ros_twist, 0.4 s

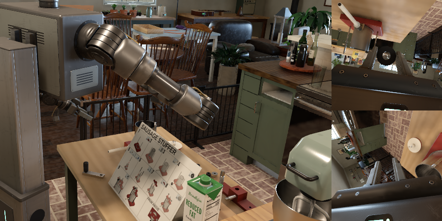R 544 -190 320, 82 0 -58, -58 0 -82, 29. L 381 180 179, 71 -42 -57, 50 87 -2, 45. Base. Camera -721 -1045 852, 77 53 -36, 59 -80 7

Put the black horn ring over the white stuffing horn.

right_twist: {linear: {x: 0.000, y: 0.000, z: 0.000}, angular: {x: 0.00, y: 0.00, z: 0.00}}
right_gripper: {position: 0.029}
left_twist: {linear: {x: -0.070, y: -0.125, z: -0.098}, angular: {x: -1.00, y: 0.34, z: 0.13}}
left_gripper: {position: 0.035}
cmd_vel: {linear: {x: 0.000, y: 0.000}, angular: {z: 0.000}}
